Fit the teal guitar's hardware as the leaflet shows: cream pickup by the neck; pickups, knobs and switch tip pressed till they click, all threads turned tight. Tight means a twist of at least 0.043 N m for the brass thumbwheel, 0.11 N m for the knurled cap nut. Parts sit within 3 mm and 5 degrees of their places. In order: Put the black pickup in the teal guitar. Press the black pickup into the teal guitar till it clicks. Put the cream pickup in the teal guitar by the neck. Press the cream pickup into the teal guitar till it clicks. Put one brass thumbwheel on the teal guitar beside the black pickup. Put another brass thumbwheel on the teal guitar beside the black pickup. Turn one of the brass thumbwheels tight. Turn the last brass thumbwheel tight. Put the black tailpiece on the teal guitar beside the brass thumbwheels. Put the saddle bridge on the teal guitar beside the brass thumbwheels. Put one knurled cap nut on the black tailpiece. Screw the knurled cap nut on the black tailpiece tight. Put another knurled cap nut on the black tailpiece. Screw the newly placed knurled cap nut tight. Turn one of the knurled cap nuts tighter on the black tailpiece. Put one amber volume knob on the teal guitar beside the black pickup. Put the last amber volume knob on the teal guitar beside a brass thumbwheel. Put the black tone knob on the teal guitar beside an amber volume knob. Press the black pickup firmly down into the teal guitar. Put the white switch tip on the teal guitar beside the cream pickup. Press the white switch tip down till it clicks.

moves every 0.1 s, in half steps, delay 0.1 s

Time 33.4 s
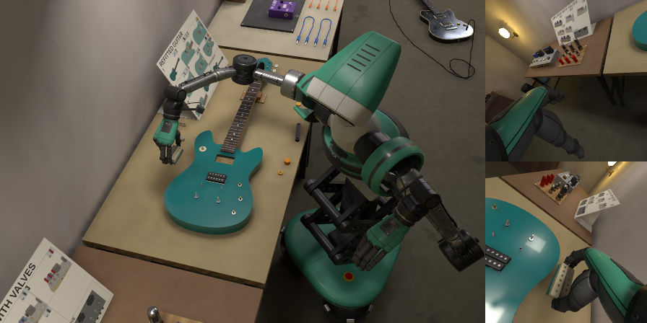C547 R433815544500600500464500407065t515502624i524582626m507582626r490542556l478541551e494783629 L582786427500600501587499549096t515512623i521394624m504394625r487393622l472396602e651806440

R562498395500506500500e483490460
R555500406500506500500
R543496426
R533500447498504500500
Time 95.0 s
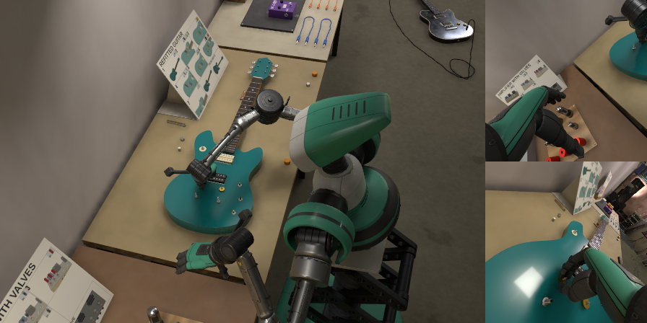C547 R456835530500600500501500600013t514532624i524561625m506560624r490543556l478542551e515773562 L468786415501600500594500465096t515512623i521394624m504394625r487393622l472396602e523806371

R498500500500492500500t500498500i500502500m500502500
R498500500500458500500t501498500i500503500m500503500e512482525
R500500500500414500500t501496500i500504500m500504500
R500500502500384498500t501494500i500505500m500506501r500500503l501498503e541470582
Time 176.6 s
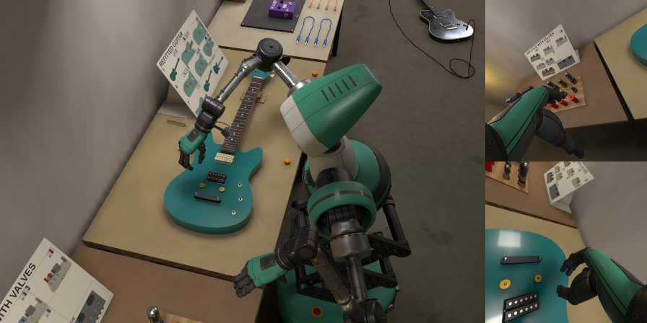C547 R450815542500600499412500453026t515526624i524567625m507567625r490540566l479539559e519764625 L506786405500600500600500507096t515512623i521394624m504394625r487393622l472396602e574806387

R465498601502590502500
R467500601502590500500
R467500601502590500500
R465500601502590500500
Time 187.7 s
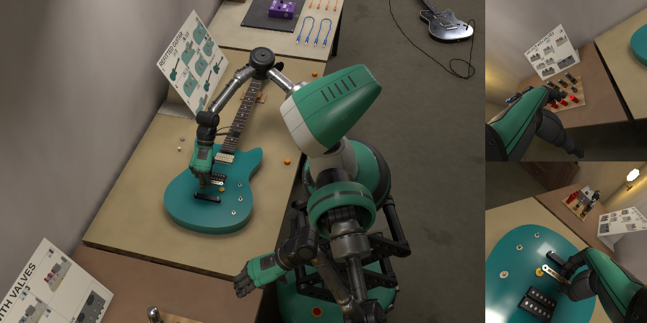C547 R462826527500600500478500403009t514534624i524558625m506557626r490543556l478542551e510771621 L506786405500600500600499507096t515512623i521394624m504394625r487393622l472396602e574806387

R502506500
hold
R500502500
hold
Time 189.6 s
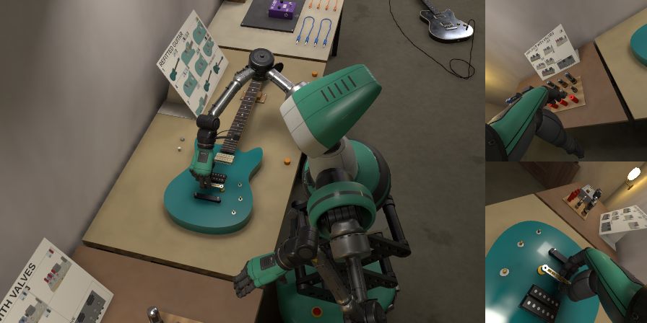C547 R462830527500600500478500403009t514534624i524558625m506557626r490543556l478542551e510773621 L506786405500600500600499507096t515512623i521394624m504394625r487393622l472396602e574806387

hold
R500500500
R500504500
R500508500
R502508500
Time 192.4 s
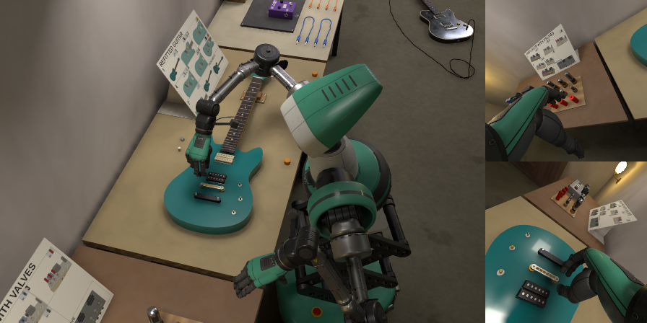C547 R458816538500600500459500409022t515529625i523565625m506565626r490541565l478540558e517770626 L506786404500600500600499507096t515512623i521394624m504394625r487393622l472396602e574806387

R449492616500562500500e557512539
R455496602500556500500l500499501
R464500583502544500500
R475502560502532500500
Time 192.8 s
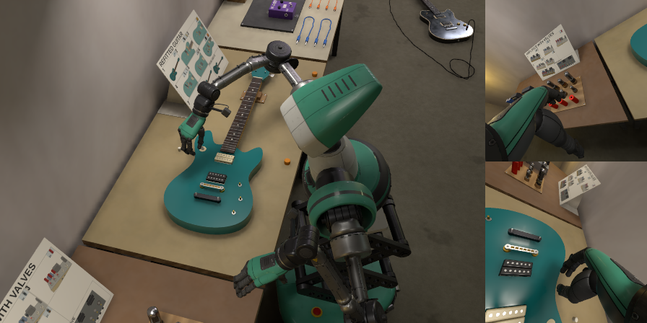C547 R450815557500600499430500428022t515529625i523565625m506565626r490540566l479539559e525772632 L506786405500600500600500507096t515512623i521394624m504394625r487393622l472396602e574806387

R480500542502524500500
R487500529502516500500
hold
hold
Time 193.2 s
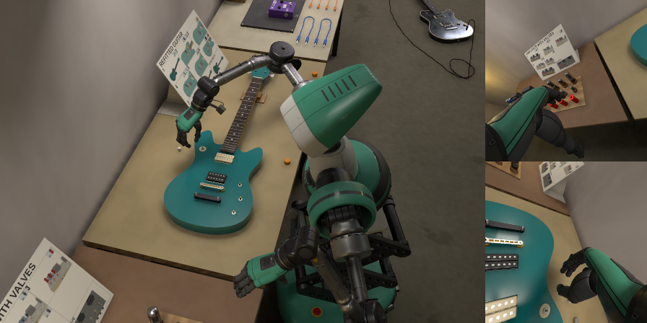C547 R446815565501600500420500440022t515529625i523565625m506565626r490540566l479539560e529774634 L506786405500600500600499507096t515512623i521394624m504394625r487393622l472396602e574806387

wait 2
Rt500496501i500506502m500496497
Rt499484502i498520503m499484485
Rt500470501i496531501m499478466
Rt500466498i492532497m499483461
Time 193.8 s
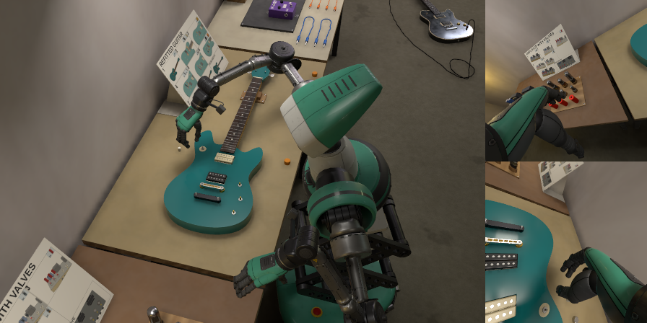C547 R446815565500600500420500440028t515523626i523573627m506558620r490540566l479539560e529774634 L506786405500600500600499507096t515512623i521394624m504394625r487393622l472396602e574806387

Rt500475496i494521496m501495470
Rt500488497m501500486
Rm501500495
Rm500501496
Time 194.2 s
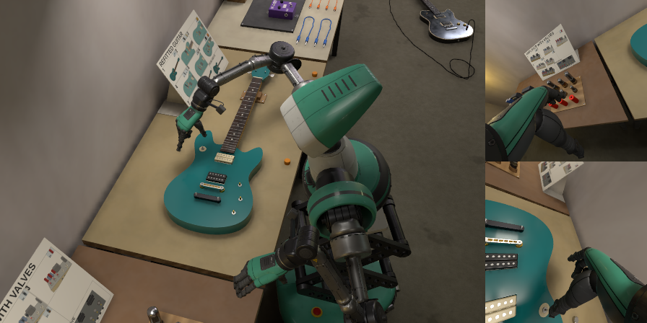C547 R446815565500600500420500440070t515489623i516605624m506543578r490540566l479539560e529774634 L506786405500600500600499507096t515512623i521394624m504394625r487393622l472396602e574806387

R498500504500502500500t500502501i499497501
R492500521500510502500t500507501i499492501
R482500545500522502500t500512501i499488501
R470498572500538500500t500513501i500488500
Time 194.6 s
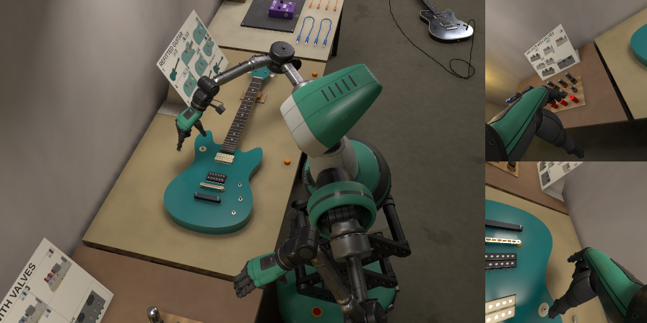C547 R445815566500600500419500442067t515490624i515600625m506544575r490540566l479539560e529774634 L506786405500600500600499507096t515512623i521394624m504394625r487393622l472396602e574806387

R460498593500550500500i500490499
R452500608500558500500i500490500
R452506614500562500500t500503498i500488500e510502503
R454528608502558500500t500508499i500488500e500500500
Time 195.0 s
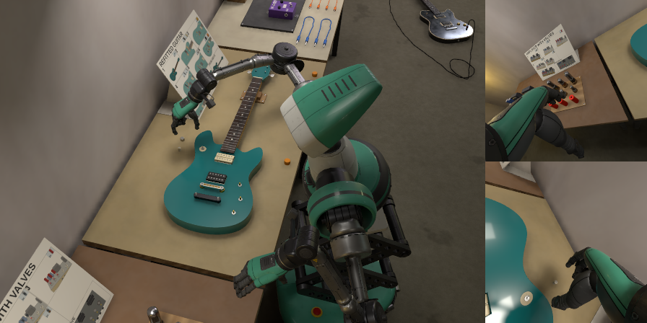C547 R437815586500600499403500475045t515504625i515583625m506544575r490540566l479539560e532777636 L506786405500600500600500507096t515512623i521394624m504394625r487393622l472396602e574806387

R460552593502550502500t500510500i500488500e498506500
R475576560502532502500t500511500i500495500e496514502
R489584529t500510500i500496500e496514500
R497570508502504500500t500510500e496510502
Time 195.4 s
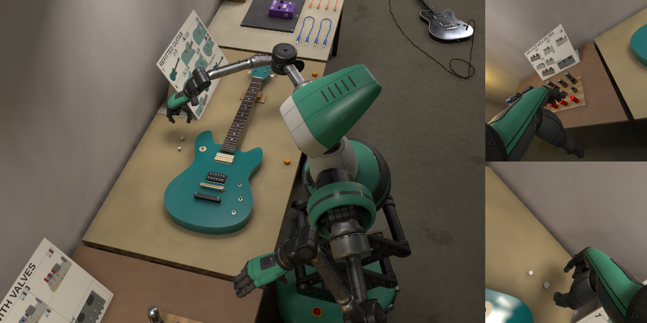C547 R430824601500600499400500503029t515514625i515571626m506544574r490540566l479539560e532778636 L506786405500600500600500507096t515512623i521394624m504394625r487393622l472396602e574806387

R500548500t500501499i500495499e496510502
R500524498t501504499i501491498m500500497r500500498l500501498e498510500
R500512500t500503500i499500500m501500500r500500501l501500500e500508502
R500502500t500504500i500499500m500500501r500499500e500504500
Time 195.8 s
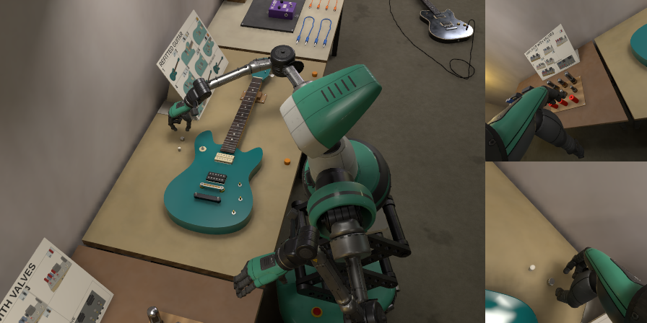C547 R430835602500600500400500505019t515521624i516566625m506544573r490540565l478539559e531780636 L506786405501600500600499507096t515512623i521394624m504394625r487393622l472396602e573806387

Rt499500501i499504501r500500501l500500501e500502500
Rt499500500
hold
Rt500501500i500501500
R500504498
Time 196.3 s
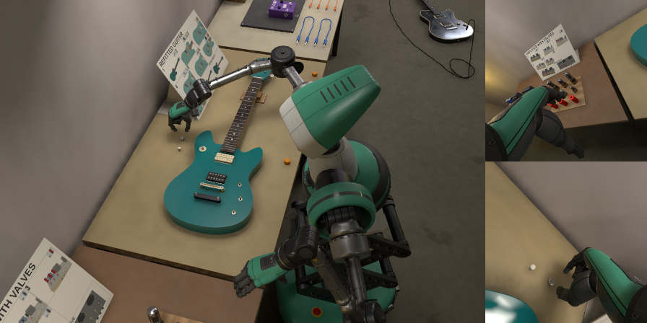C547 R430835602500600500400500505017t515524624i515569625m506543574r490540566l478539559e531780636 L506786405500600500600500507096t515512623i521394624m504394625r487393622l472396602e573806387

R503510494
R503522490
R503532488
R501538490
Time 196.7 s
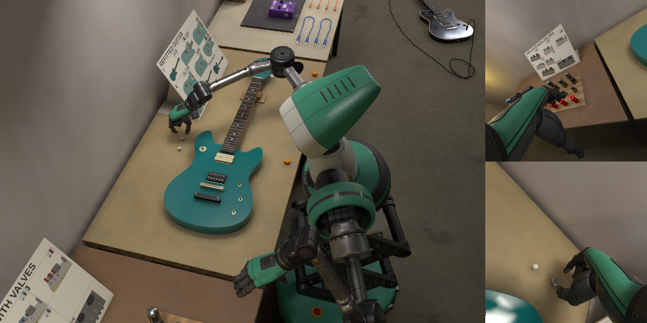C547 R430839601500600500400500505017t515525624i515569625m506544574r490540566l478539560e531781636 L506786405500600500600500507096t515512623i521394624m504394625r487393622l472396602e573806387

R500536496
R500530500
R502522500
R502514500
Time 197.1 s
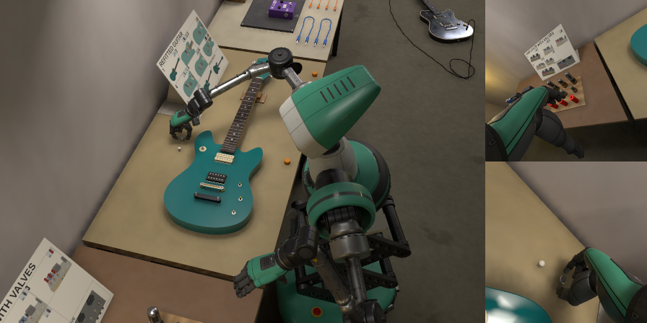C547 R430845600500600500400500505017t515525624i515569625m506544574r490540566l478539560e530782636 L506786405500600500600499507096t515512623i521394624m504394625r487393622l472396602e573806387

R502508500
hold
hold
R502502500t501499500
R504498500t501502500i500498500
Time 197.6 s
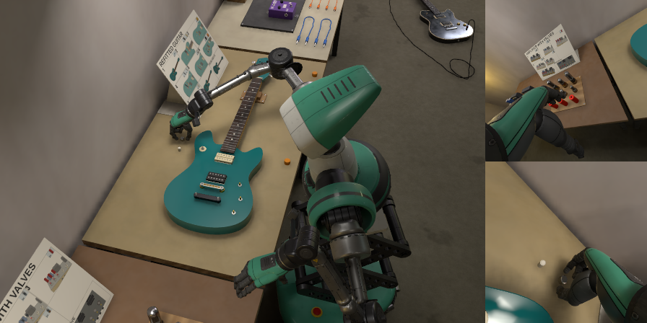C547 R430846600500600500400500505017t515525624i515569625m506544574r490540566l478539560e530782636 L506786405500600500600500507096t515512623i521394624m504394625r487393622l472396602e573806387

Rt500505500i500496500
R502498500i500495500
Rt500504500i500495500
Rt500504500i500495500
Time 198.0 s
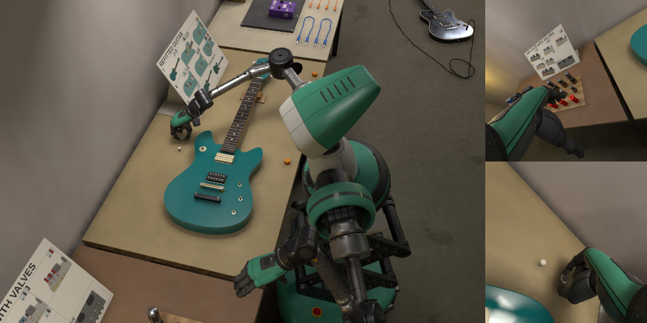C547 R430845600500600500400500505010t515530624i515565625m506543574r490540566l478539560e530782636 L506786405500600500600499507096t515512623i521394624m504394625r487393622l472396602e573806387

Rt500504500i500495500
Rt500504500i501495500
Rt500504500
Rt500503499i500496499
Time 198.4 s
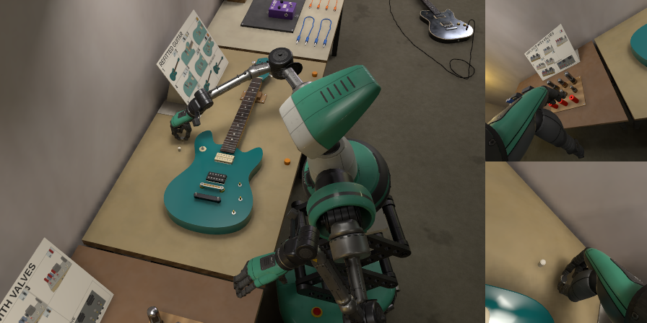C547 R430845600500600500400500505005t515533625i516561626m506543574r490540566l478539560e530782636 L506786405500600500600500507096t515512623i521394624m504394625r487393622l472396602e573806387

Rt501507497i501492497m500500497r500500497l501500498
Rt501508497i501491497
Rt501509497i501491497m500500497r500500497l501500497
Ri501492498m500500497r500500497
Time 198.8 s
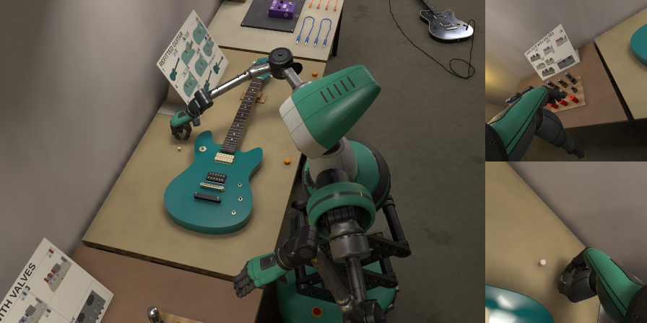C547 R430845600500600500400500505004t515533624i516559625m506544572r490540563l479539557e530782636 L506786405500600500600499507096t515512623i521394624m504394625r487393622l472396602e573806387

Rt501509498m500500497r500500497l501500498
Rm500500497r500500497l500500498
hold
R500486498m500500497r500501497l500500498
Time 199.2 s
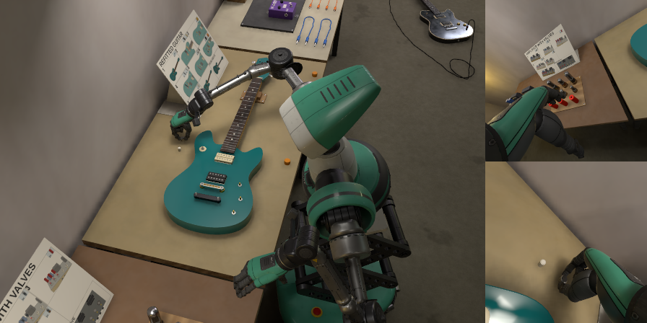C547 R430845600500600500400500505004t515533624i516560626m506544568r490540560l479539555e530782636 L506786405500600500600499507096t515512623i521394624m504394625r487393622l472396602e573806387

R500464498
R500430500m500500497r500501498l500501498
R500402500
R505386488500488500500m500500497r499501498
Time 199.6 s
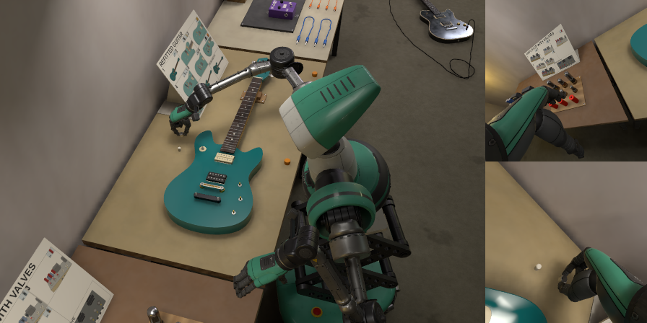C547 R430836600500600500400500505004t515533624i516560626m506544565r490541558l479540553e531781636 L506786405501600500600499507096t515512623i521394624m504394625r487393622l472396602e573806387

R515386465500468498500m500501498l500501499e506476499
R527410442500444498500e508480501
R537448421500424498500r500502499l500501499e502490500
R542484409500412498500e494498497
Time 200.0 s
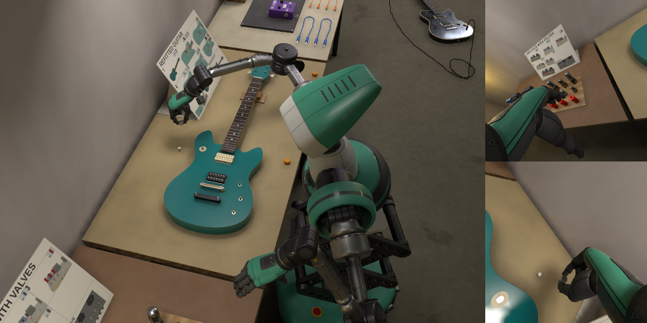C547 R435815590500600501404500471004t515533624i516560626m506545563r490542556l478541551e532777636 L506786405500600500600499507096t515512623i521394624m504394625r487393622l472396602e574806387

R543498405498408498500e485496493
R545502404498406498500e475490488
R545502404498406498500
R545502404498406498500
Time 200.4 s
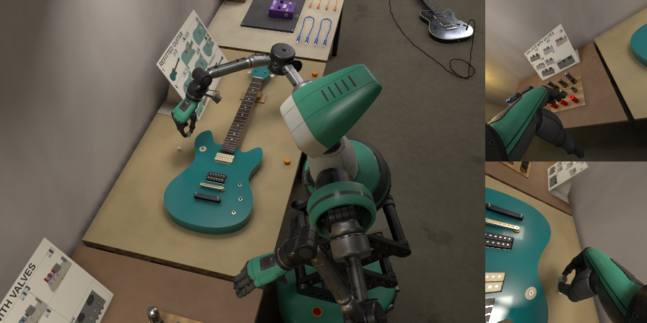C547 R443815574500600501434500425004t515533624i516560626m506545563r490543556l478542551e530777635 L506786405501600500600499507096t515512623i521394624m504394625r487393622l472396602e574806387

R545502404498408498500
R545504404498408498500e438488456
R545502404498408498500e430484448
R545502404500406498500e425484437
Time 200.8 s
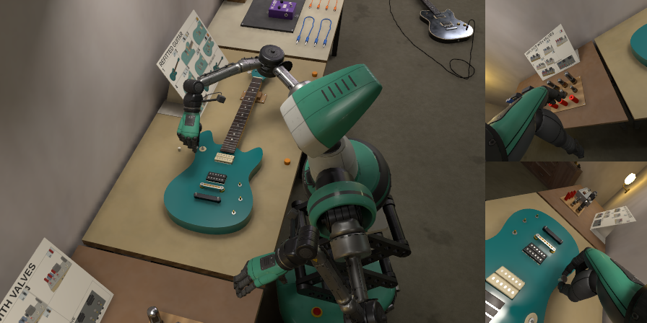C547 R452815555499600500492500400004t515533624i516560626m506545563r490543556l478542551e519774629 L506786405500600500600499507096t515512623i521394624m504394625r487393622l472396602e574806387

R547502404500406498500e424486427
R545502404500408498500
R545500404500410498500
R547500404500410498500e429498395
